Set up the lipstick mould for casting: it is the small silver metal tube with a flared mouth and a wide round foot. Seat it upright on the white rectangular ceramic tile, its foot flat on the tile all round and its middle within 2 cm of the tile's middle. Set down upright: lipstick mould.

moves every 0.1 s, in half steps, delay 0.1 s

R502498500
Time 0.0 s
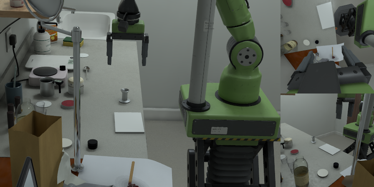C524 R497624589500600500600500504094e555541604

R501506518
R499516545
R498528575
R497536596
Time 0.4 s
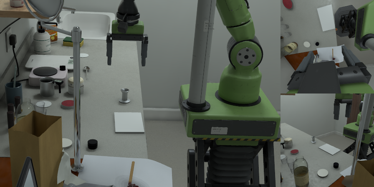C524 R496626595500600500600500504094e555541605

R498542604
R497542606
R497542606
R494542604
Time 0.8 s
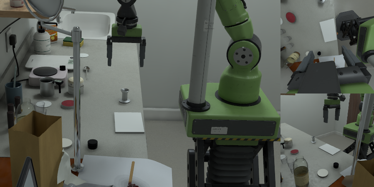C524 R495635616500600500600500504094e552543612

R494540604
R496540604
R496544604
R496548602
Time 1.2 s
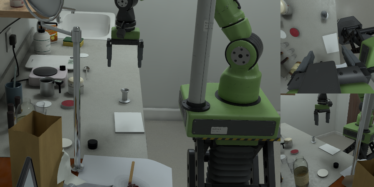C524 R494644638500600500600500504094e546548622

R495552598
R497560594
R498568579
R500576561
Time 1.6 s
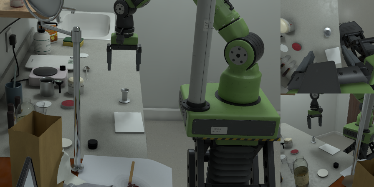C524 R493657658501600500600499504094e540557633

R500570536
R500554512
R500528500
R503510495
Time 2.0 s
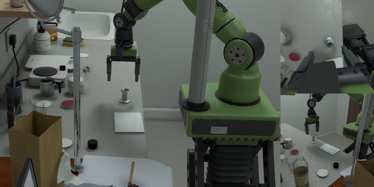C524 R492670665501600500600499504094e534567640

hold
hold
hold
hold
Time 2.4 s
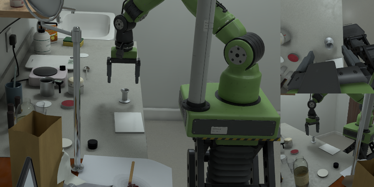C524 R493671665500600500600500504094e534567641

R502496498
R504494497
hold
hold
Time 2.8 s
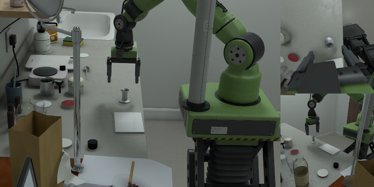C524 R493670665500600500600500504094e534567641

R502496498
hold
R504500497
R508518501
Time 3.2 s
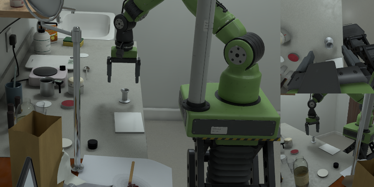C524 R493670665500600500600500504094e534567640

R515538504500500500481
R513552504
R508554501500500502460
R504546497500500502460e480530503
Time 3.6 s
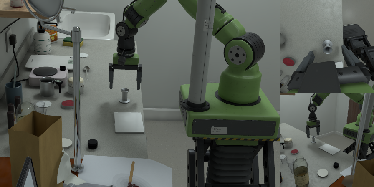C524 R495679666500600500600500504094e533571643

R504532497500500500462e484524499
R502514498e492514499
hold
hold
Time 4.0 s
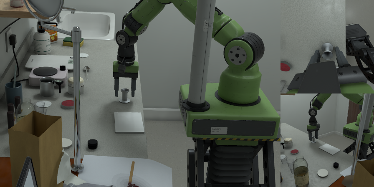C524 R495685665500600500600500504052e530576643

R502496498500500502460
R502498498500500502460
R502498498500500500462
hold
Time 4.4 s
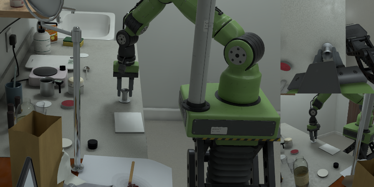C524 R495685665499600500600501504032e530575643

R502494500
R502480500
R502464500
R504456497
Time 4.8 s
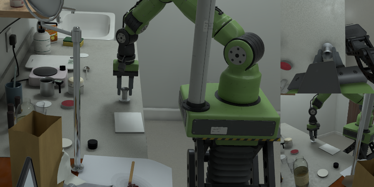C524 R495683666500600500600500504032e530575643

R502456498
R502472498
R502488498
hold
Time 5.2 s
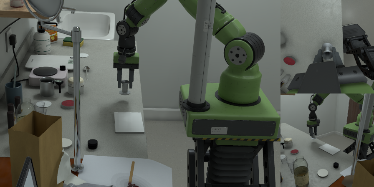C524 R495676666500600500600500504032e533570642

hold
R505496469
R508496438
R512496409
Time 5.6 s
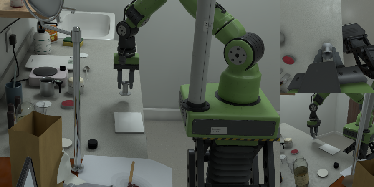C524 R495676660500600500600500504032e533568639

R514496397
R515496390
R515496388
R515500390
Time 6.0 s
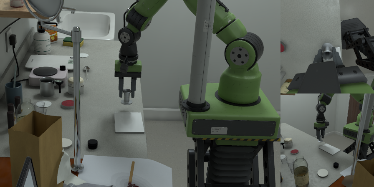C524 R497676641500600500600500504032e533563632

R514506395
R512520413
R509530440
R505530469
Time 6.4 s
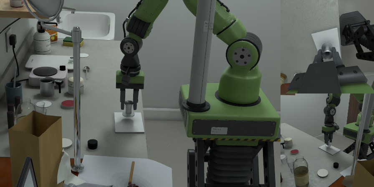C524 R499679622500600500600500504032e531562622

R502522488500500500519
R504510497
R502502500
hold
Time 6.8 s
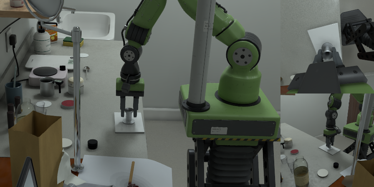C524 R500683619500600500600500504039e527565621

hold
hold
hold
hold
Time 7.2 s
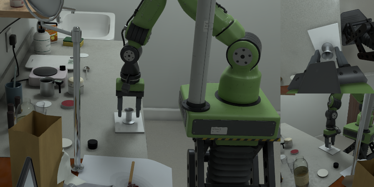C524 R500683619500600500600500504051e527565621

hold
hold
R502498502
hold
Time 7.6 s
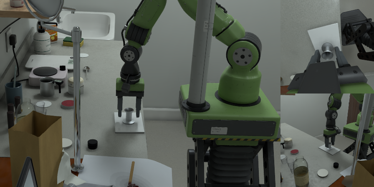C524 R500683619500600500600500504051e527565621

hold
hold
R504464499500500500540
R506430497500500500540
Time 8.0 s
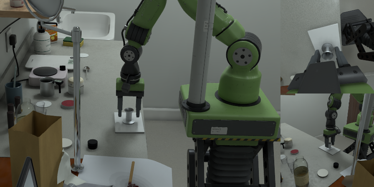C524 R500683619500600500600500504051e527565621

R519406495500500502540
R533406493500500500540
R537420492500500500531
R531444493
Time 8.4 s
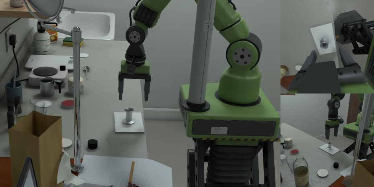C524 R504665619499600500600501504084e538553619

R519470495
hold
hold
hold
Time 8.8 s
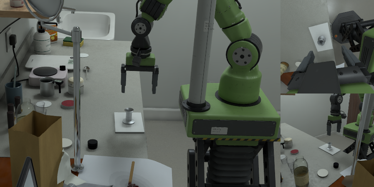C524 R507659618499600500600501504093e545547617

hold
R504498499
hold
hold
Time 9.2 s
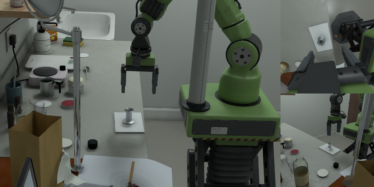C524 R507660618500600500600500504093e545548617

hold
hold
hold
hold
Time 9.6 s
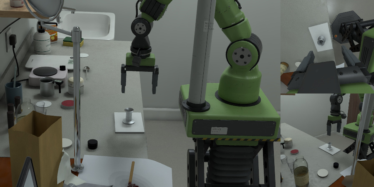C524 R507660618500600500600500504093e545548617

hold
hold
hold
hold
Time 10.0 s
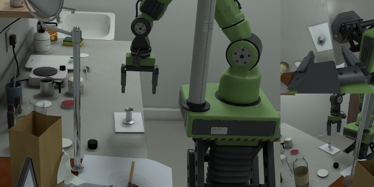C524 R507660618500600500600500504093e545548617

hold
hold
hold
hold
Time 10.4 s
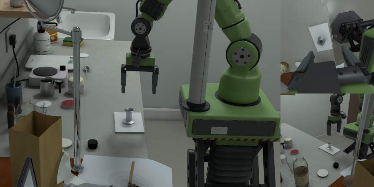C524 R507660618500600500600500504093e545548617

hold
hold
hold
hold
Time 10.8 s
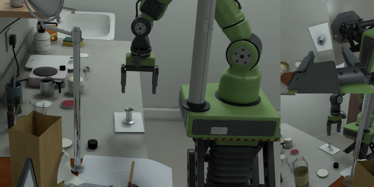C524 R507660618500600500600500504093e545548617

done
